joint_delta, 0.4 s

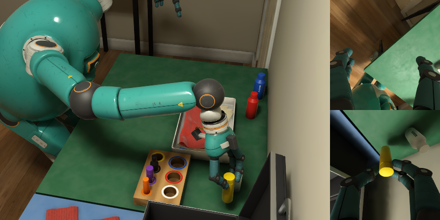R joints 113 75 -62 53 78 -86 -57, 698 -501 125, 30 -16 -94, 49 87 1, 20, tips 0 -18 145, 12 22 146, -12 16 146. L joints 143 106 -77 127 -62 102 11, 382 306 203, 8 0 -100, 71 -71 6, 126, tips 0 75 145, 12 -74 146, -12 -74 146. Torso joints 300. Base. Camera 677 -1164 847, -16 77 -62, 98 21 0

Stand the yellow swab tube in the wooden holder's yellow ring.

R467599521724527459649485t500507498i500495499m500496498 L499500500500499500500500t500501501i500500500m500500500
